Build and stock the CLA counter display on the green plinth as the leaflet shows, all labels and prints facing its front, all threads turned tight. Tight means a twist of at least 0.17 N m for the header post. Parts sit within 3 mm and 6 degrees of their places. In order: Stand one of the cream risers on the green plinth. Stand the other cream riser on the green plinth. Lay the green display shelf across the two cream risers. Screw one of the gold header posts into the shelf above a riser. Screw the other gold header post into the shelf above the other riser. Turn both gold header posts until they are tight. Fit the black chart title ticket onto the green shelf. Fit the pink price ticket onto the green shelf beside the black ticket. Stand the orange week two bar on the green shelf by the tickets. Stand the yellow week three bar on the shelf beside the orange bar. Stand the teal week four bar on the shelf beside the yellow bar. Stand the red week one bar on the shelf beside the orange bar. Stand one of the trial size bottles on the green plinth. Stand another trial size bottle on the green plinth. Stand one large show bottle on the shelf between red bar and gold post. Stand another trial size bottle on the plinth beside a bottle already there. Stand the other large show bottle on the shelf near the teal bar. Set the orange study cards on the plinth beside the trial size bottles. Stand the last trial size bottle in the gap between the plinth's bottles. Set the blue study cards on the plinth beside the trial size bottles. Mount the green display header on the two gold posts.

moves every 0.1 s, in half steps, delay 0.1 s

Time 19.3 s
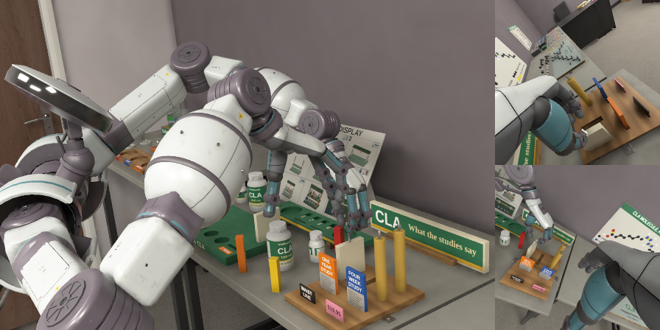C517 R516604520501600500591499542119t521486652i530630654m506630655e440604422 L545653592500600500448500585026t521465653i534418654m509419654e455561687

L502562500e519566525
L504552500500500498500e515558522
L502540500e510540513
L500520500
hold
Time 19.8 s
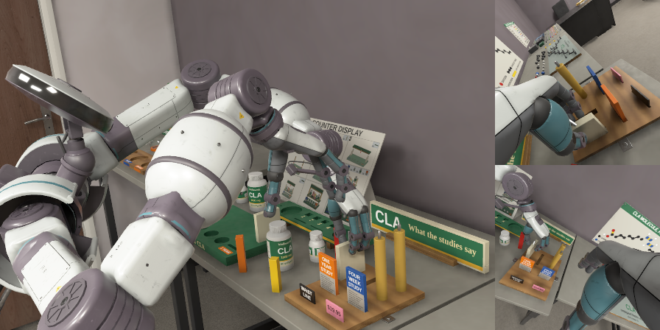C517 R516604520500600500591500542119t521486652i530630654m506630655e440605422 L546664592500600500448500585026t521465653i534418654m509419654e459573691

hold
hold
Lt500499500m500502500
Lt500496500i500504500m500505500
hold
Li500504500m500505500
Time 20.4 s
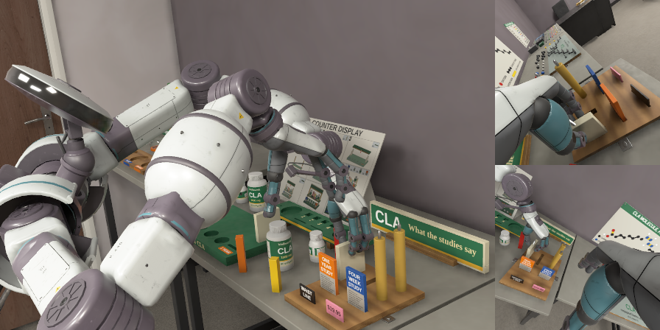C517 R516604520500600500591500542119t521486652i530630654m506630655e440605422 L546664592500600500448500585020t522462653i534421654m509423654e459573691

Lt500497500i500504500m500505500
Li500504500m500505500
Lt500497500i500504500m500505500
Lt500502500i500504500m500501500
Li500504500
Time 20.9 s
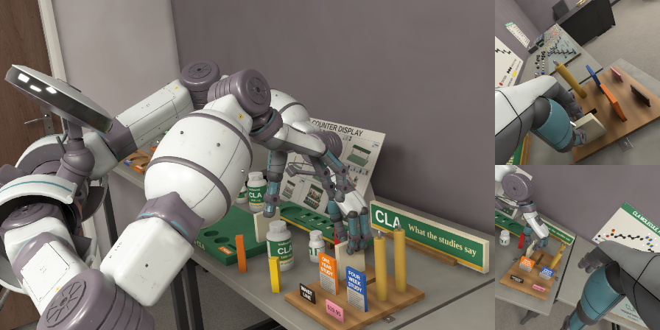C517 R516604520500600500591500542119t521486652i530630654m506630655e440605422 L546664592500600500448500585013t522461653i534427654m509428655e459573691

Li500504500m500499499
Li500505500
Lt500494499i499502499m500503499
Lt501483495i498505497m499509497
Lt503473491i498510495m499513495
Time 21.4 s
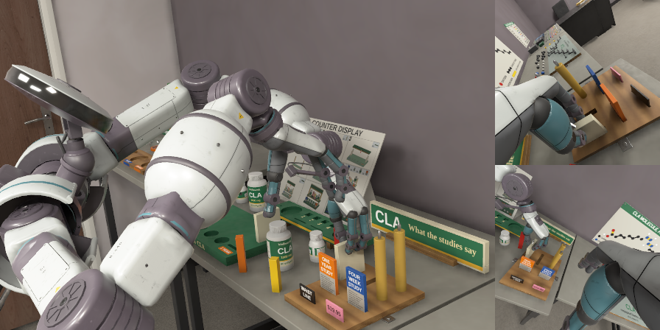C517 R516604520500600500591500542119t521486652i530630654m506630655e440605422 L546664592500600500448500585009t521460652i533430654m509430654e459573691

L500496500t503473490i498513495m499512494
L500474500m499512494
L500446500
L500414500e484484512
L498394500m498513494
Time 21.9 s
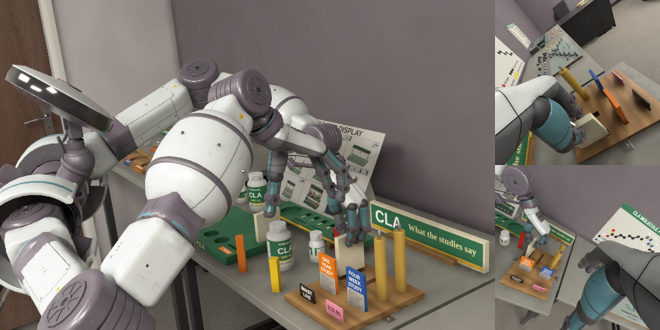C517 R516604520500600500591500543119t521486652i530630654m506630655e440605422 L546655592500600500448500585008t522459652i534430654m510430654e457571693

L500384500
L498384504
L483396524e472484527
L464414550e461506556
L446440574e448524578
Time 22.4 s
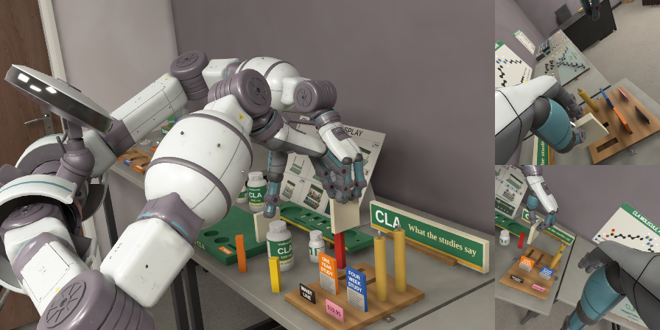C517 R516604520500600500591499542119t521486652i530630654m506630655e440604422 L542628596501600500448500585008t522459652i534430654m509430654e450567699

L439460589e441534585
L434476595e435538587
L432484594500500502500e427534584
L432490594e426540579
L432492596e424550577
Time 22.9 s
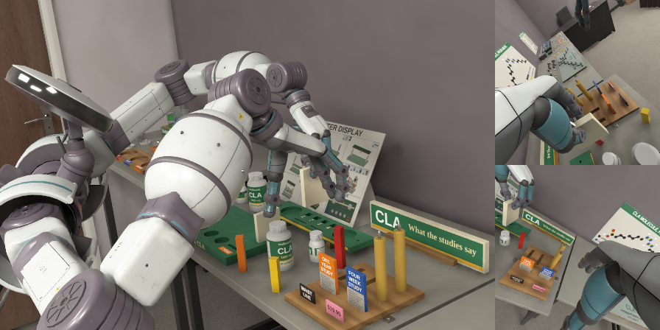C517 R516604520500600500591499543119t521486652i530630654m506630655e440605422 L526620620501600500447501585008t522459652i534430654m509430654e432575721

L432498596e419542570
L430502596e413534564
L430504596e410530557
L430506596e409534553
L432508596
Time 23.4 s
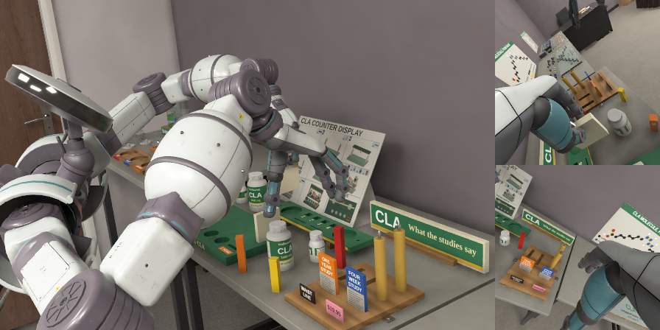C517 R516604520500600500591499543119t521486652i530630654m506630655e440605422 L508620645501600500448501585008t522459652i534430654m509430654e410585738

L432510594e412554545
L430514594
L432516596
L432516596
L432518594
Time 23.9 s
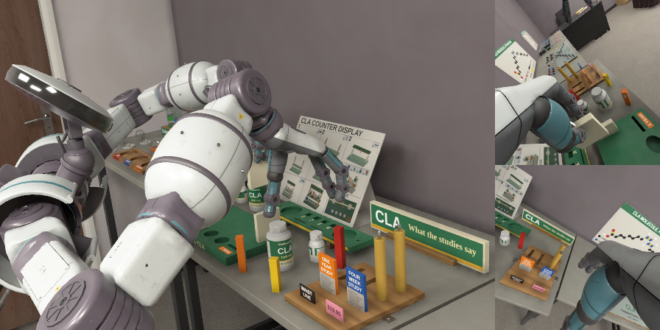C517 R516604520500600500591500543119t521486652i530630654m506630655e440605422 L491623669501600500448501585008t522459652i534430654m509430654e386598747

L430520592
L432522594
L432526594
L434528593
L434530593
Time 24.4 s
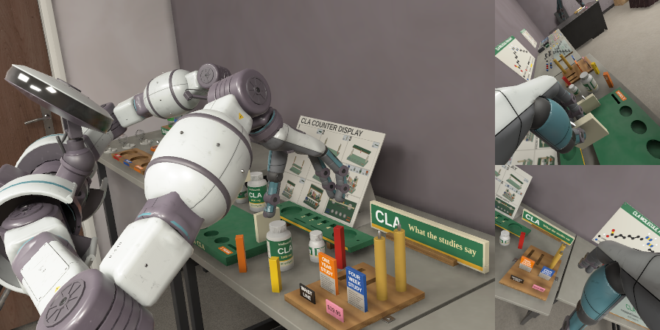C517 R516604520500600500591499543119t521486652i530630654m506630655e440605422 L473629693501600499448501585008t522459652i534430654m509430654e361608750

L434534593
L434538591
Re500500498 L435542589e423534488
Re500500498 L437548587e429534487
L441554583e434530484
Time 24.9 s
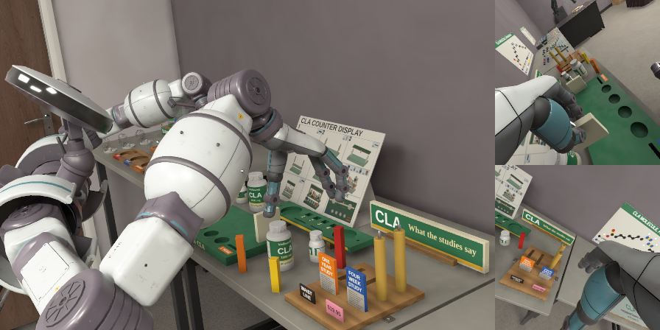C517 R516604520500600500591499542119t521486652i530630654m506630655e440605422 L457639716501600499448501585008t522459652i534430654m509430654e340617748

L448564576e439524484
L454574563e449520486
L469570540t502475491m499513493e463518487
L485554520
L497530508
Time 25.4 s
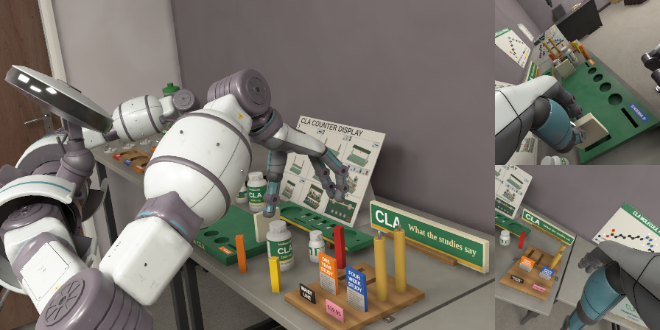C517 R516604520501600500591500542119t521486652i530630654m506630655e440604422 L447656730500600499448501585008t522459652i534430654m509430654e328622745

L498512502
hold
hold
L502502498
L502506498500502498500
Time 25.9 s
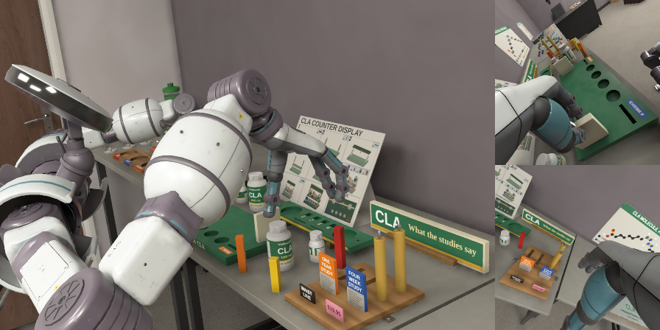C517 R516604520500600500591500542119t521486652i530630654m506630655e440604422 L447657730500600500448500585008t522459652i534430654m509430654e328622745

L502508498
L500508500
L500510500
L500510500
L500508500
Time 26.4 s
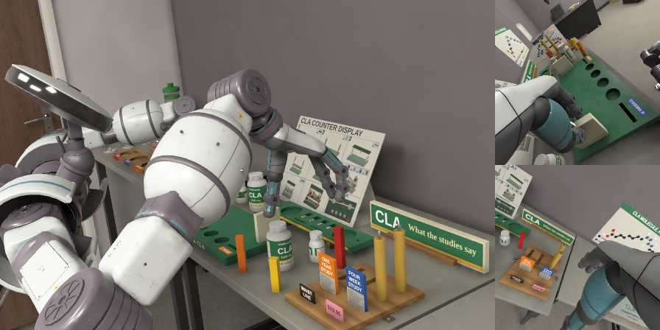C517 R516604520500600500591500542119t521486652i530630654m506630655e440604422 L447659730501600500448501586008t521459652i534430654m509430654e328622745

hold
hold
hold
L500510500
L500520500
L500518500
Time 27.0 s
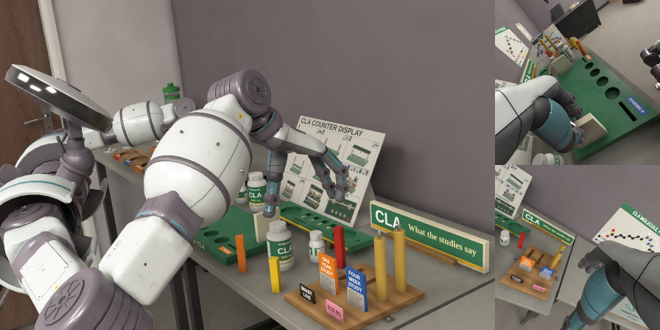C517 R516604520500600500591500542119t521486652i530630654m506630655e440604422 L447662730501600500448501586008t521459652i534430654m509430654e327622745

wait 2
Lt501481494i498510496m499510495
L500502500t500494499i499503499m500504499
Lt500501500i500499500m500499500
L500500500
Li500499500
L500498500t500500499i500499500m500499500
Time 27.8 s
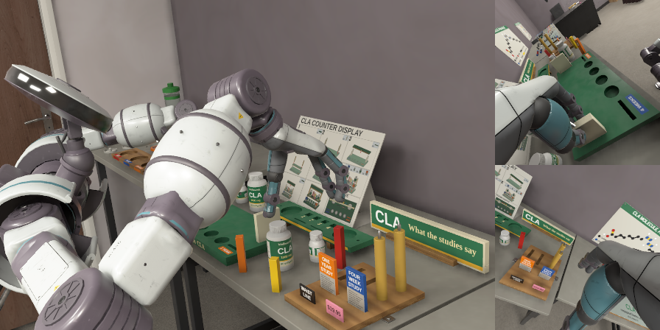C517 R516604520500600500591500542119t521486652i530630654m506630655e440604422 L447663730501600500448501586012t521461652i533428654m509429654e327621745

Lt500502500i500497500m500497500
L500492500t500505500i500492500m500492500
L500476500i500493500
L500456500t500502501
L500434500t500499501
L500420500
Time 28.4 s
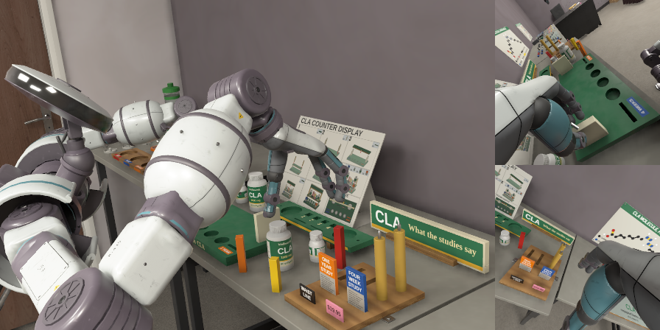C517 R516604520500600500591500542119t521486652i530630654m506630655e440604422 L447656730501600500448501586025t521466653i533421654m509421654e328621745

L500428500e520500504
L500446500
L502472500
L500492500
L500500500
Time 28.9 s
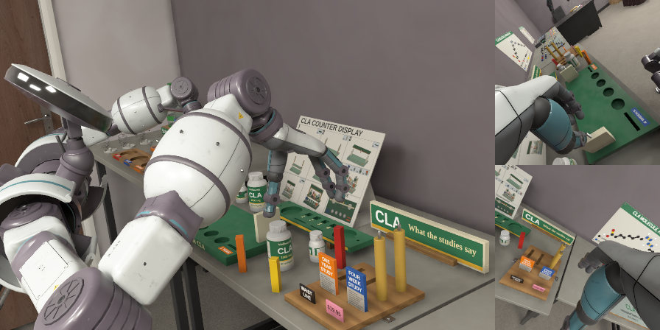C517 R516604520500600500591500542119t521486652i530630654m506630655e440604422 L447642730501600500448501586024t521464653i534420654m509420654e331620746

hold
hold
R500492500e510508503 L500494500e496484501
R498482500e515508508 L500482500e492462499
R498470500e517498508 L500470500e492446499
R498460500e513482508 L500458500500500498500e492436499
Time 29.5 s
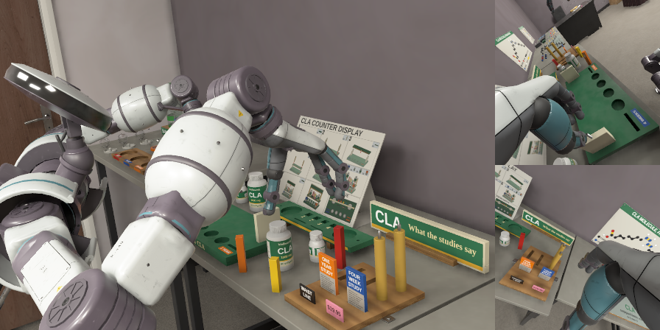C517 R516601520501600500591499543119t521486652i530630654m506630655e442604423 L447640730501600500448501586024t521464653i534420654m509420654e330614746

R500450500e513474510 L498452500e492430499
R500442500e515468512 L498442500e494426499
R500434500e518468514 L500436500e498430500
R500442500e515468512 L500442500e500436500
R500448500e511468509 L500446500e498442500
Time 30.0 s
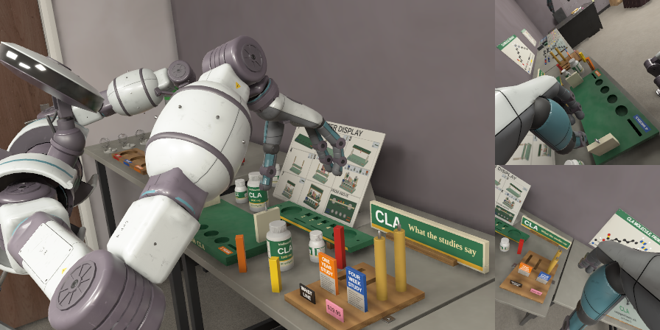C517 R515587520501600500590499543119t521486652i530630654m506630655e446597426 L447625730502600500448501586024t521464653i534420654m509420654e329596746

R500452500500500498500e505466507 L500452500e498444500
R500450500e507466507 L500452500e500448502
R500454500e505466507 L500454500e498446500
R500454500e507464509 L500452500e498448500
R500454500e507466509 L500454500e498450500
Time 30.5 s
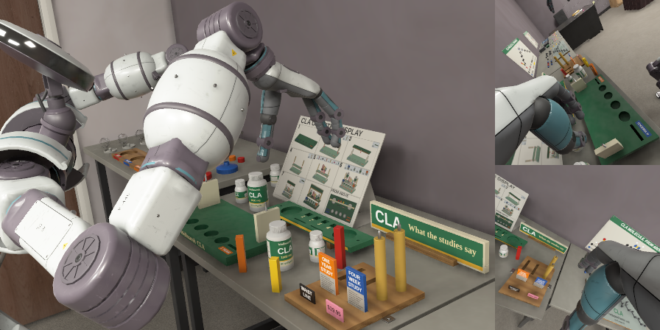C517 R515575520501600501590499543119t521486652i530630654m506630655e447588428 L447613730502600500448501586024t521464653i534420654m509420654e329583746

R500454500e505466509 L500456500e498452500
R500454500e503462506 L500454500e498448500
R500458500e503466506 L500458500e498452500
R498466500e503472506 L500464500e498458502
R500462500e503470508 L500462500e498454500
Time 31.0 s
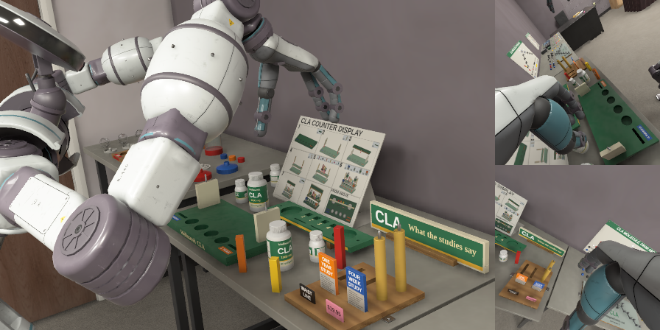C517 R515563520501600501590499543119t521486652i530630654m506630655e448580429 L447602730502600500448501586024t521464653i534420654m509420654e328571746

R500460500e503468508 L500460500e496450500
R502468500e503474508 L500468500e498454500
R502480500e501482508 L500478500e498458500
R504490500500500502500e497486506 L502488500e498460500
R502500500e499496506 L502498500500500500500e498474500
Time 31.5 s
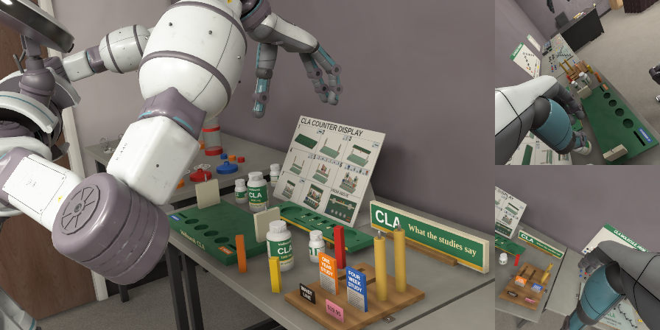C517 R516555520501600501590499543119t521486652i530630654m506630655e448574431 L447594730502600500448501586024t521464653i534420654m509420654e328559746

hold
hold
L500494500500500500500
L498496500
B500501500
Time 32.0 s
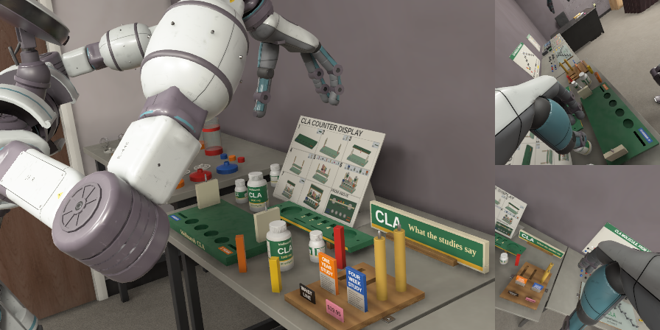C517 R516556520500600500590500543119t521486652i530630654m506630655e448574431 L447594730501600500448501586024t521464653i534420654m509420654e328558746

R500498500 B499504501
B497509503
B495514504
B494520506
B493525507
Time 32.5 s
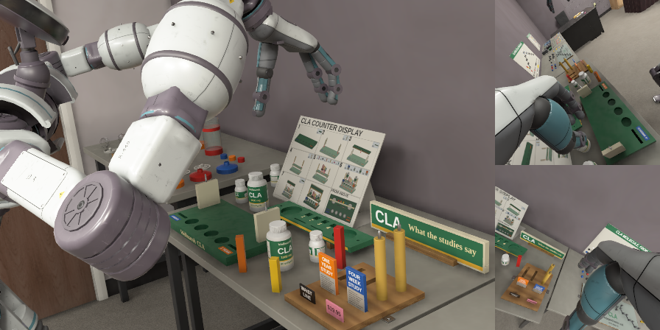C517 R515556525500600501590500544119t521486652i530630654m506630655e447574437 L444594734501600500448500585024t521464653i534420654m509420654e323558750

B491529508
B490532509
B489535510
B489537511
B488538511
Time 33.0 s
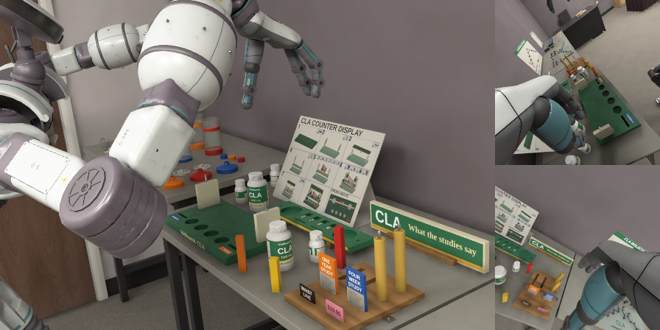C517 R508556545500600501589500546119t521486652i530630654m506630655e444574456 L431594752501600500445501584024t521464653i534420654m509420654e309558765

B488539511
B488539511
B489538510
B489535510
B490533509
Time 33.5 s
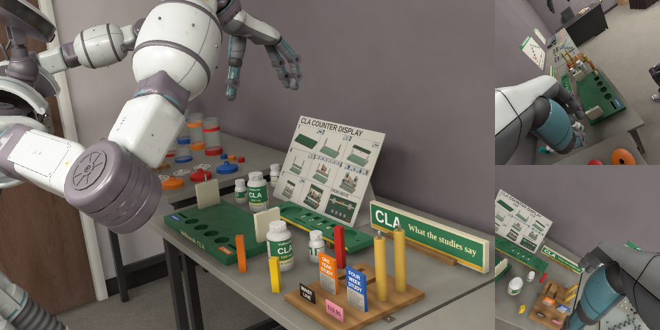C517 R499556570500600500587500550119t521486652i530630654m506630655e439574478 L414594774501600500442501581024t521464653i534420654m509420654e293558781

B491530509
B492526507
B493521506
B495516505
B497511503
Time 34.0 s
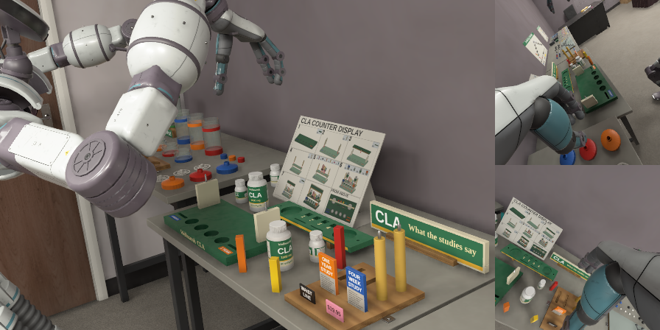C517 R493556587500600500585500552119t521486652i530630654m506630655e435574492 L402594788501600500440501580024t521464653i534420654m509420654e281558791

hold
hold
hold
hold
hold
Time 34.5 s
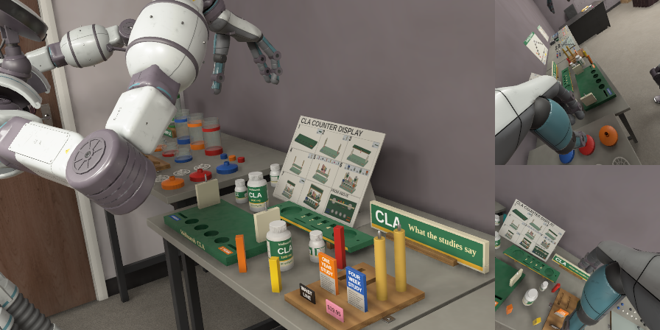C517 R492556588500600500585500552119t521486652i530630654m506630655e435574493 L401594789501600500439501580024t521464653i534420654m509420654e281558792

hold
hold
hold
hold
L518510482500494500500i500499500m500499500
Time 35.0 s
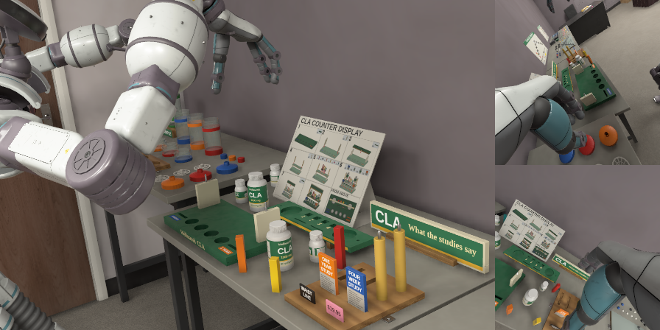C517 R492556589500600500585500552119t521486652i530630654m506630655e434574493 L401594790501600500439501580024t521464653i534420654m509420654e281558792

L538522466500488500500t500504500i500496500m500495500
L559534447500482500500t500507500i500492500m500492500
L573540434500478500500t500510500i500490500m500490500
L580544427500474498500t500511500i500489500m500490500
L582546426500474498500t500511500i500489500m500489500
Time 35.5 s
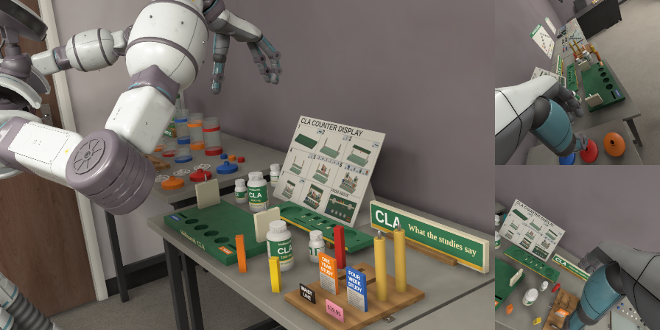C517 R492556589500600500585500552119t521486652i530630654m506630655e435574493 L413601778500600500429500571041t521472653i534411654m509411654e289562795

L582544426500474498500t500511500i500489500m500489500
L580546423500474498500t501511500i500490500m500489500
L580546423500474498500t501512500i500490500m500489500
L582546426500474498500t500512500i500489500m500489500
L584546426500474496500t500511500i500489500m500489500e584542506
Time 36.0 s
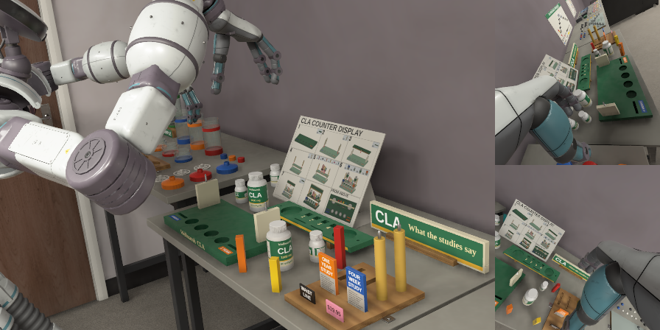C517 R492556589500600500585500552119t521486652i530630654m506630655e435574493 L434613759499600500415499552077t522490654i534394655m509393654e307573798

L582548426500474496500t500511500i500489500m500490500
L582544424500474496500t500510500i500491500m500491500
L582546424500474498500
L582546424500474498500
L582548426500474498500
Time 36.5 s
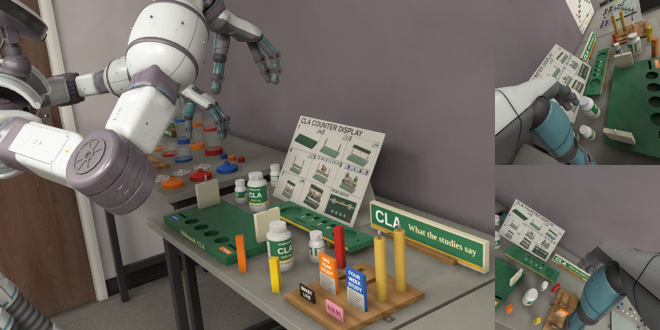C517 R492556589500600500585500552119t521486652i530630654m506630655e435574493 L455625740499600500405499532106t521505654i534379655m509379654e331586797

L582548426502472498500
L582546426502472498500
L582546424502474498500e608548461
L582548426500474498500e606546455
L582546426500474498500e605548447
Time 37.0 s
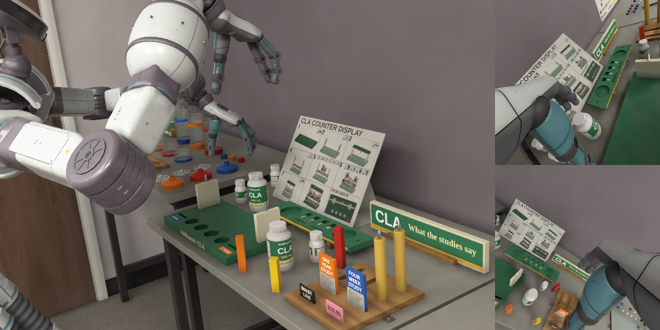C517 R492556589500600500585500552119t521486652i530630654m506630655e434574493 L475637721499600500400499509107t521506654i534379655m509379654e359599788

L582550426502474498500e604552438
L584546426502474498500e603546432
L582548426502474498500e600544428
L582548426502474498500e596540421
L582548426502474496500e593538415
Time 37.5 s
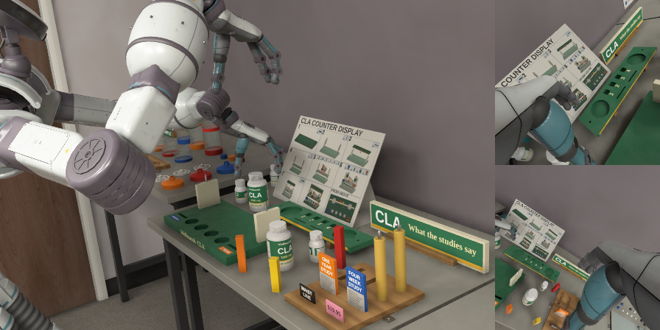C517 R492556589500600500585500552119t521486652i530630654m506630655e435574493 L495650702498600499401498486107t521506654i534379655m509379654e385611771

L582546426502474496500e588534410
L580550425502474498500e584532406
L582548426502474498500e581526399
L582550426500474498500e578524395
L580550427500474498500e572520392
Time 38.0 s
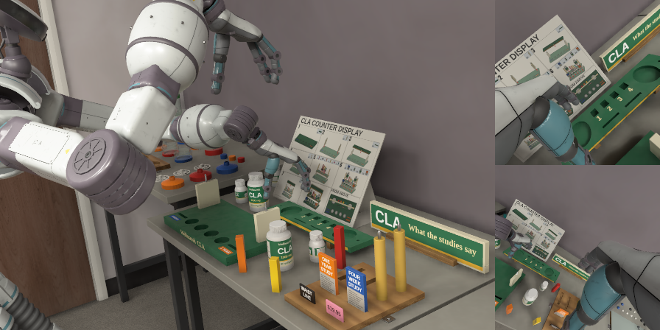C517 R492556589500600500585500552119t521486652i530630654m506630655e435574493 L516662683499600500407499464107t521506654i534379655m509379654e406618746

L575550431502476498500e564516393
L561542443502480496500e550510407
L543534459502484496500
L523520481
hold
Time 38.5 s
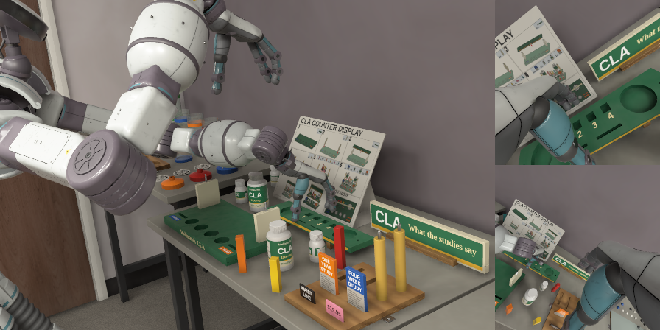C517 R492556588500600500585500552119t521486652i530630654m506630655e435574493 L531673668499600500415499448107t521506654i534379655m509379654e417620725

hold
hold
L502518500500500500500
L502536500
L500544500
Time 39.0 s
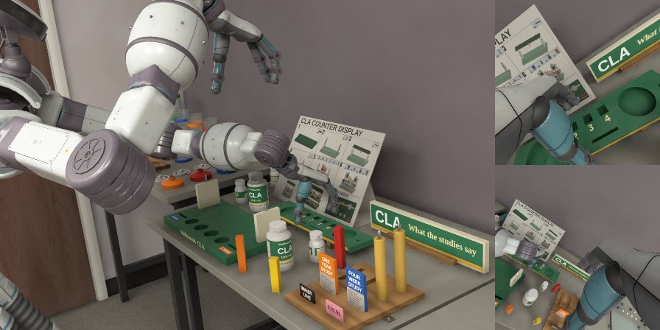C517 R492556589500600500585499552119t521486652i530630654m506630655e434574493 L532675669499600500415500448107t521506654i534379655m509379654e416622725

L500534502
L500520502
hold
hold
hold
